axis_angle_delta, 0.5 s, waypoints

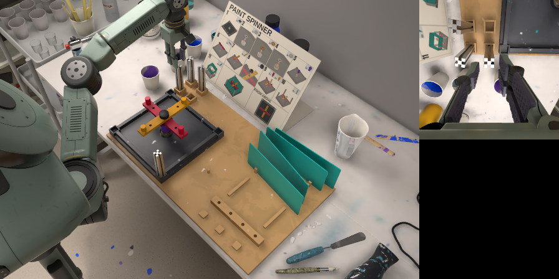R 758 318 177, 0 0 -100, -100 -10 0, 33. Camera 146 -634 1195, 37 48 -80, 78 -62 -1

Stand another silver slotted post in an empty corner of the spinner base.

position: 0.0 0.1 -5.3; rotation: 0.09 -0.10 -0.99 2.5
